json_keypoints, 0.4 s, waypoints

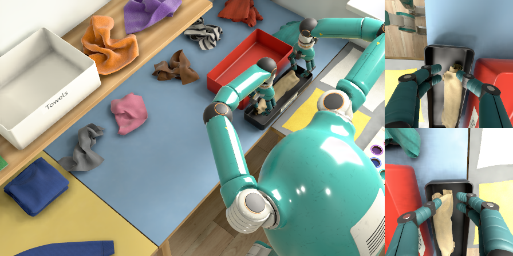R 367 -507 67, 0 0 -100, -100 2 0, 27, tips 0 -23 146, 12 22 147, -12 22 147. L 376 -253 67, 1 -1 -100, 100 -1 1, 27, tips 0 23 146, 12 -22 147, -12 -21 147. Base. Camera -223 768 1614, 39 -41 -82, -76 -65 -4
{"right": {"points": [366.6, -507.8, 186.7, 390.7, -507.7, 66.8, 343.4, -506.9, 66.6], "thumb": [0.0, -22.7, 145.7], "index": [11.5, 21.7, 146.9], "middle": [-11.5, 21.8, 146.8]}, "left": {"points": [375.2, -252.0, 186.8, 399.6, -252.9, 67.0, 352.4, -252.5, 66.7], "thumb": [0.0, 22.8, 145.7], "index": [11.5, -21.8, 146.8], "middle": [-11.5, -21.4, 147.0]}, "base": [0.0, 0.0, 0.000]}

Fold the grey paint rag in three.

{"right": {"points": [366.2, -509.9, 202.8, 391.6, -509.7, 83.0, 342.3, -508.8, 82.7], "thumb": [0.0, -23.4, 145.7], "index": [11.5, 22.7, 146.9], "middle": [-11.5, 22.8, 146.8]}, "left": {"points": [375.2, -250.2, 202.5, 401.0, -250.9, 82.7, 351.8, -250.5, 82.2], "thumb": [0.0, 23.4, 145.7], "index": [11.5, -22.8, 146.9], "middle": [-11.5, -22.0, 147.0]}}
